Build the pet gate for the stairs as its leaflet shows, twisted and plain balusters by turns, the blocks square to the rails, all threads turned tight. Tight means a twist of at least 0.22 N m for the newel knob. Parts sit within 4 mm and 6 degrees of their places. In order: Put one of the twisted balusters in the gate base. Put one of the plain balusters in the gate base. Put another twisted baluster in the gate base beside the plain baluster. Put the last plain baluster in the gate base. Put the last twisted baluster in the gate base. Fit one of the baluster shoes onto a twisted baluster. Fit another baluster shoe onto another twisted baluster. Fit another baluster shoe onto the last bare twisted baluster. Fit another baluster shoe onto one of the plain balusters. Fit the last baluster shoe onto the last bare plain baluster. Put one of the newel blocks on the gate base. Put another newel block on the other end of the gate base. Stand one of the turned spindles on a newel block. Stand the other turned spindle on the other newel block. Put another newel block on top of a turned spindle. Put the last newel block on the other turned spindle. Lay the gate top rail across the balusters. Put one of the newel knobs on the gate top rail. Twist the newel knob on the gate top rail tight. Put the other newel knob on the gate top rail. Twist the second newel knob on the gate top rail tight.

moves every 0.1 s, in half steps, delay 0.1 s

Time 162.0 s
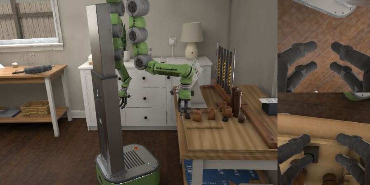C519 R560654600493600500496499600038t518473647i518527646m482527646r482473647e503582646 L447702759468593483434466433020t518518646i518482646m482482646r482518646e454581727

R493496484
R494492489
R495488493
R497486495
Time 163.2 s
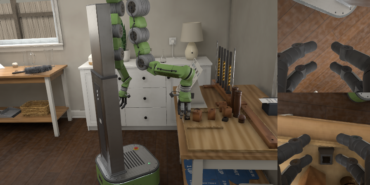C519 R559655591493600501496499600038t518473647i518527646m482527646r482472646e507582642 L447702759468593484434466433020t518518646i518482646m482482646r482518646e454581727

R500516502
R498510502
hold
hold
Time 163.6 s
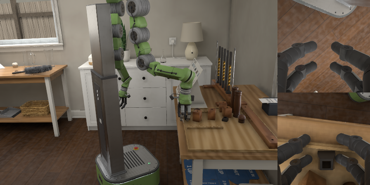C519 R559658591493600500496499600038t518473647i518527646m482527646r482472646e507582642 L447702759468593483434466433020t518518646i518482646m482482646r482518646e454581727

hold
Rt500505500i500495500m500496500r500505500
hold
Rt500505500m500495500
Rt500505500i500495500m500495500r500504500
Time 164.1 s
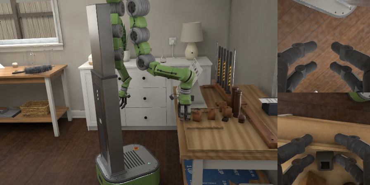C519 R559658591493600500496499600030t518477647i518523646m482524646r482476646e507582642 L447702759468593483434466433020t518518646i518482646m482482646r482518646e454581727

Ri500496500m500496500r500504500
Rt500504499i500495499m500495499r500506499
Rt500510496i500484494m500483494r500517494
Rt500517492i500475488m500473488r500527488
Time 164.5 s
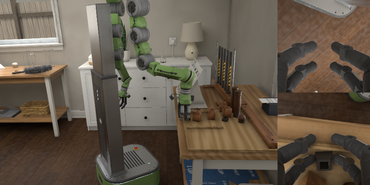C519 R559658591493600500496499600020t518482646i518518646m482521647r482479647e507582642 L447702759468593483434466433020t518518646i518482646m482482646r482518646e454581727

R500496500t500512495i500482492m500476490r500524490
R500490500t500491504i500512506m500498501r500502501
R500480500i500515507
R498466502r500503501
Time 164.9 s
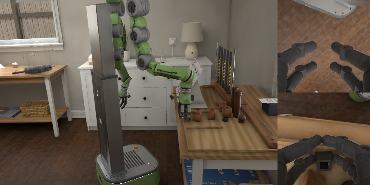C519 R559656591493600500496499600006t518487645i518509643m482521647r482479647e507582642 L447702759468593483434466433020t518518646i518482646m482482646r482518646e454581727

R500452502m500496499
R504444501500502498500m500495499r500505499
R509436504499504496500
R518428510497506493500m500494498r500506498
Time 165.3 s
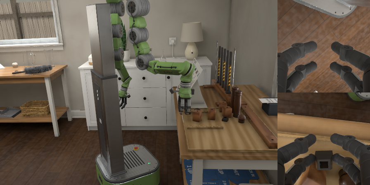C519 R559646591494600500497500600021t518481647i518518647m482521648r482479648e506582643 L447702759468593483434466433020t518518646i518482646m482482646r482518646e454581727

R531422517498508491500
R548420523498508489500m500493498r500507498
R561424528499508487500m500493498r500507497
R571428532501506486500m500492498r500508497
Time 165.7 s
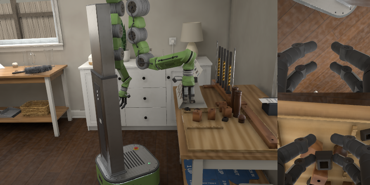C519 R568630595501600498502502600021t518481647i518518647m482521647r482479648e507581643 L446702759468593483434466433020t518518646i518482646m482482646r482518646e454581727

R576432535501504486500m500492497
R578436538501504488500r500508497
R578436538501504488500m500491497r500509497
R575436539503502486500m500491497
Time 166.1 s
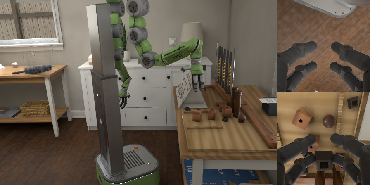C519 R585616602511599497506502600021t518481647i518518647m482521647r482479647e514579640 L447702759468593483434466433020t518518646i518482646m482482646r482518646e454581727

R575434539503502486500m500490497
R575432539501502486500r500510497
R574432537501500486500
R572430536501500486500m500489497r500511497
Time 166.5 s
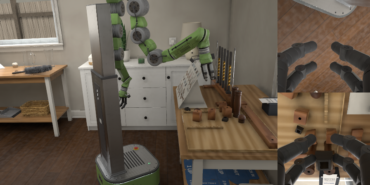C519 R601602610520598498508501600021t518481647i518518647m482521647r482479647e524575638 L447702759468593483434466433020t518518646i518482646m482482646r482518646e454581727

R570426536499502485500
R568426535499502485500m500488497
R568424535499500485500m500488496r500512496
R566424537501500488500
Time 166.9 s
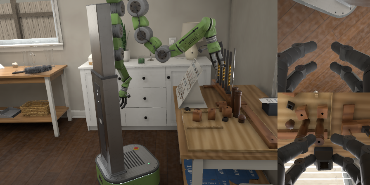C519 R617586618529596497509500600021t518481647i518518647m482521647r482479647e535570638 L447702759468593483434466433020t518518646i518482646m482482646r482518646e454581727

R565422539501502488500m500487496
R563422540498502489500r500513496
R561426548498502491500
R560430554m500487496r500514496
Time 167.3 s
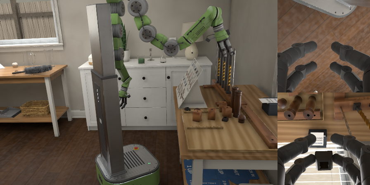C519 R632570626536593496510500600021t518481647i518518647m482520647r482479647e548561639 L447702759468593483434466433020t518518646i518482646m482482646r482518646e454581727

R558438562502500498500m500486496
R556448572503500503500m500486495
R549460582503498507500r500515495
R541472593504498511500m500485495
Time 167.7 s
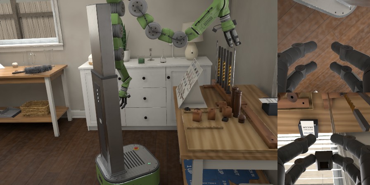C519 R645559640535594497510499599021t518481647i518518647m482520647r482479647e561549645 L447702759468593483434466433020t518518646i518482646m482482646r482518646e454581727

R529486601505496513500
R519496602506496518500r500516495
R508504604506494520500m500484495
R499508606505494522500m500484494r500516494
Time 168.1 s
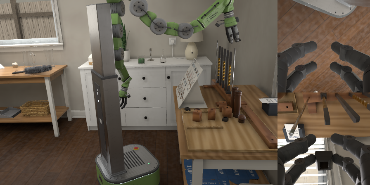C519 R651557662523597501508497600021t518481647i518518647m482520647r482479647e570538654 L447702759468593483434466433020t518518646i518482646m482482646r482518646e454581727

R489512606503494523500r500517494
R479514604503494525500
R473520594501494525500m500483494
R473528578497496522500
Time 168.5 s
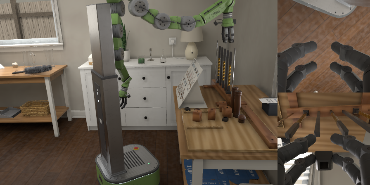C519 R649560684505600504504496600021t518481647i518518647m482520647r482480647e575527665 L447702759468593483434466433020t518518646i518482646m482482646r482518646e454581727

R477532556496496518500r500518494
R484530533497498512500
R491524514m500482493r500518493
R493518503500500500500r500519493
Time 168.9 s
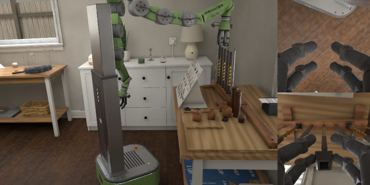C519 R645567695493600501502500600021t518481647i518518647m482520647r482480647e577521672 L447702759468593483434466433020t518518646i518482646m482482646r482518646e454581727

R496510499
hold
Rm500481493
Rr500520493
Rr500520492
hold
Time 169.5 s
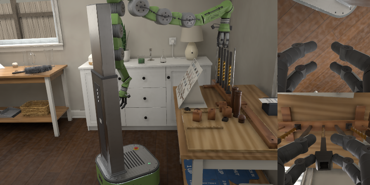C519 R645569695493600501502499600021t518481647i518518647m482520647r482480647e576522673 L447702759468593483434466433020t518518646i518482646m482482646r482518646e454581727

Rm500480493
R493496496m500480492r500521492
hold
Rm500479492
hold
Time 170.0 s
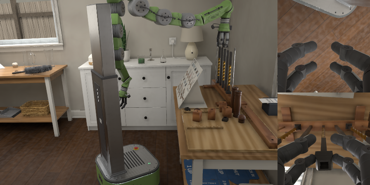C519 R644569695493600501502499600021t518481647i518518647m482520647r482480647e576523673 L447702759468593483434466433020t518518646i518482646m482482646r482518646e454581727

hold
Rr500522491
Rm500478492
R496498499499502496500m500478491
hold
R494502501501502496500r500523491
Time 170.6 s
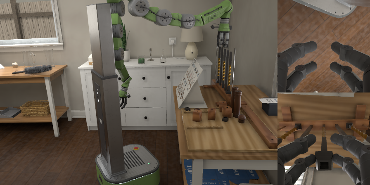C519 R644569695495600500503500600021t518481647i518518647m482520647r482480647e576524673 L447702759468593483434466433020t518518646i518482646m482482646r482518646e454581727

R496506499501502496500m500477491
R496514499
R496518499500500498500
R496526499499500496500
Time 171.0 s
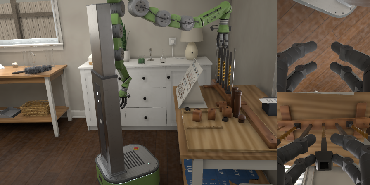C519 R644572695496600501504499600021t518481647i518518647m482520647r482480647e575527673 L447702759468593483434466433020t518518646i518482646m482482646r482518646e454581727

R496532499499500494500r500524490
R494538501499500485500m500476490
R494540501499500477500
R492538498499500469500
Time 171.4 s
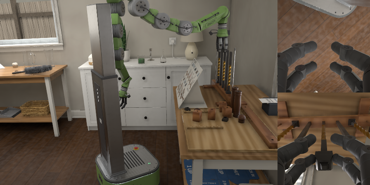C519 R644579695504600500504500600021t518481647i518518647m482520647r482480647e571535672 L447702759468593483434466433020t518518646i518482646m482482646r482518646e454581727

R492532498499500465500r500525490
R492534498498500463500m500475490
R494536501498500463500
R494544501499500467500
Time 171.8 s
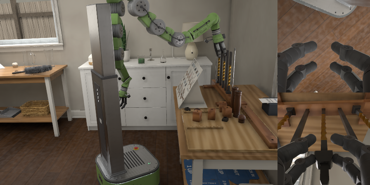C519 R644587695529596499504500600021t518481647i518518647m482520647r482480647e560553671 L447702759468593483434466433020t518518646i518482646m482482646r482518646e454581726

R496550499500500471500r500525489
R496562499500500480500m500474489r500526489
R496576499500500490500
R498586500500500498500
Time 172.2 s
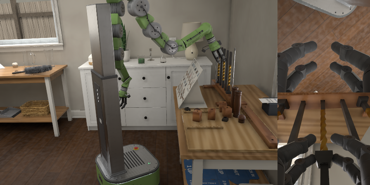C519 R644599695546589499504499600021t518481647i518518647m482520647r482480647e547565669 L447702759468593483434466433020t518518646i518482646m482482646r482518646e454581727

R500592498499498504500
R498596498500498508500
R498594498500500510500m500473489r500527489
R498594498501500506500
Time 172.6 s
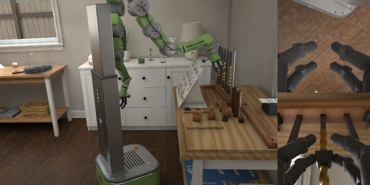C519 R644619695542591499503500600021t518481647i518518647m482520647r482480647e545567668 L447702759468593483434466433020t518518646i518482646m482482646r482518646e454581727

R498594500
R496590499500500502500m500473488r500527488
R498576500
R498558500m500472488
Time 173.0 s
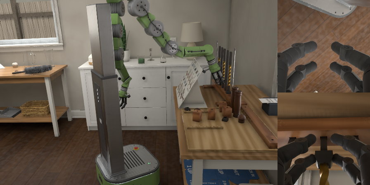C519 R644639695539592499504500600021t518481647i518518647m482520647r482480647e548565668 L447702759468593483434466433020t518518646i518482646m482482646r482518646e454581727

R498540500r500528488
R498522500
R498508500
hold
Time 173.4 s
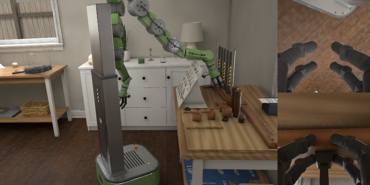C519 R644646695539592499504500600021t518481647i518518647m482520647r482480647e552562670 L447702759468593483434466433020t518518646i518482646m482482646r482518646e454581727

R498500498m500471488
Rm500471487
Rr500529487
hold
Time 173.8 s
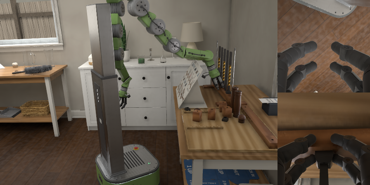C519 R644647695539592499503500600021t518481647i518518647m482520647r482480647e552562670 L447702759468593483434466433020t518518646i518482646m482482646r482518646e454581727

hold
Rt500494500i500506500m500476489r500524489
Rt500491500i500509500m500480490r500520490
Rt500493500m500481490r500518490
Rm500482491r500517491
R498498500m500484492r500516492
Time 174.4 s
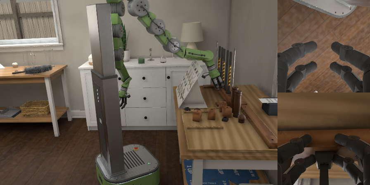C519 R644647695539592499503500600036t518474647i518525647m482520646r482480645e552562670 L447702759468593483434466433020t518518646i518482646m482482646r482518646e454581727

Rm500485493r500515493
R496494501m500486494r500514494
R490488500m500487495r500512495
R482478500m500488496r500511496
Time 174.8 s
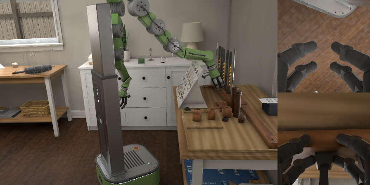C519 R644647695539592499504500600038t518473647i518527647m482520644r482480644e552562670 L447702759468593483434466433020t518518646i518482646m482482646r482518646e454581727

R472468498502500500500m500490497r500510497
R465462492503504503500m500492498r500508498
R465462484505512507500m500510504r500491504
R468468468506520511500m500515505r500486505
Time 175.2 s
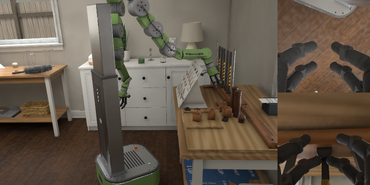C519 R639641694539592500505499600038t518473647i518527647m482511641r482488641e544568667 L447702759468593483434466433020t518518646i518482646m482482646r482518646e454581727

R476478450505526513500m500514504r500487504
R482488433505532513500r500492502
R486492415506536511500
R484492404504538509500
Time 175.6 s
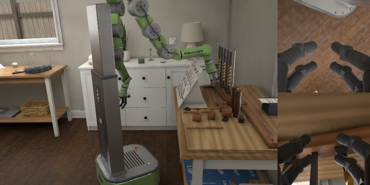C519 R634636685531595497523495597038t518473647i518527647m482526646r482475646e541571663 L447702759468593483434466433020t518518646i518482646m482482646r482518646e454581727

R485488399501538506500
R486484395501536504500
R489480393500536500500
R491474394500536498500
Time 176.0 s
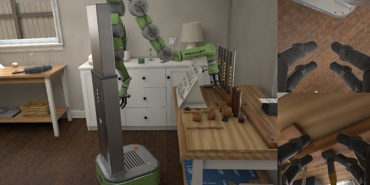C519 R631634663524597493548495587038t518473647i518527647m482527647r482473647e539573656 L447702759468593483434466433020t518518646i518482646m482482646r482518646e454581727

R494468396499534496500
R498462397497530493500
R499456400496528489500
R499450402495526487500
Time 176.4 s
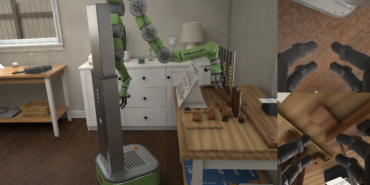C519 R629628641525596487568492573038t518473647i518527647m482527647r482473647e537574649 L447702759468593483434466433020t518518646i518482646m482482646r482518646e454581727

R497448403495522487500
R492448404493518486500
R486450405491516486500
R473460410492514488500
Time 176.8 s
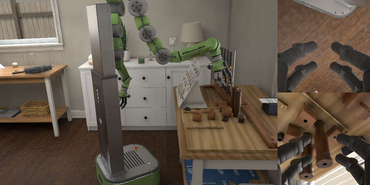C519 R629617620531593479578487561038t518473647i518527647m482527647r482473647e535575644 L447702759468593483434466433020t518518646i518482646m482482646r482518646e454581727

R457472415494512490500
R442492430498512498500
R425514449503510503500
R416534471508508508500
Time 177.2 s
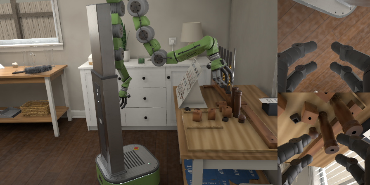C519 R621611601535590473583484554038t518473647i518527647m482527647r482473647e528577640 L447702759468593483434466433020t518518646i518482646m482482646r482518646e454581727

R411548493513508513500
R413556512517508516500
R414560526520508519500
R416558537522508519500
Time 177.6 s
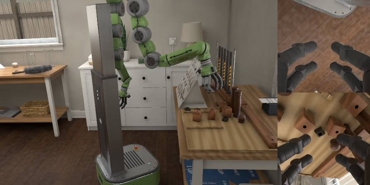C519 R603621599526594480587486547038t518473647i518527647m482527647r482473647e518580641 L447702759468593484434466433020t518518646i518482646m482482646r482518646e454581727

R417556543525508518500
R418554548527510518500
R421550552526512520500
R423546555526512520500
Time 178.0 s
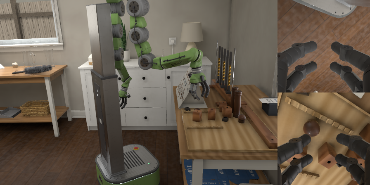C519 R585633608513599496591490540038t518473647i518527647m482527647r482473647e509582644 L447702759468593483434466433020t518518646i518482646m482482646r482518646e454581727

R424544557524512520500
R433536553523512517500
R445528543519510514500
R460520532514506511500
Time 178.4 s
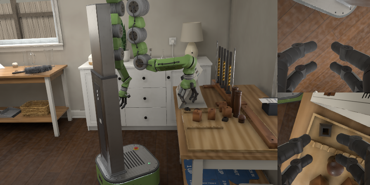C519 R569643620500599513595496530038t518473647i518527647m482527647r482473647e501583648 L447702759468593483434466433020t518518646i518482646m482482646r482518646e454581727

R475512519508504508500
R486506509
hold
hold
